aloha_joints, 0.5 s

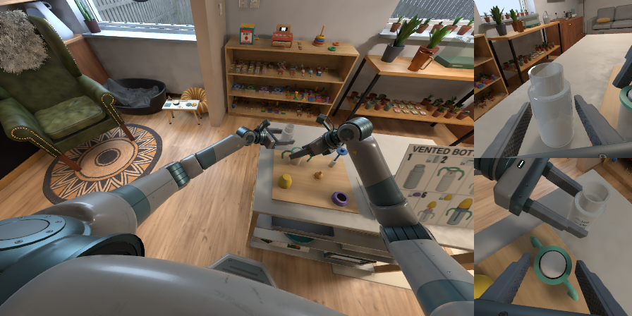R joints 40 26 -31 107 -128 93 -6, 661 -134 76, 33 39 -86, 76 -65 0, 77. L joints 43 15 -50 79 -120 30 -20, 779 -81 53, 56 -75 -34, -80 -60 0, 73. Torso joints 682. Base. Camera 130 19 622, 61 16 -78, 25 -97 0
[0.744, 0.268, -0.878, 1.377, -2.098, 0.517, -0.357, 0.57, 0.691, 0.462, -0.542, 1.859, -2.241, 1.619, -0.102, 0.60, 0.682, 0.000, 0.000, 0.000]

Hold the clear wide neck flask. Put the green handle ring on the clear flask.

[0.745, 0.267, -0.879, 1.375, -2.097, 0.519, -0.356, 0.38, 0.715, 0.461, -0.535, 1.872, -2.224, 1.650, -0.083, 0.44, 0.682, 0.000, 0.000, 0.000]
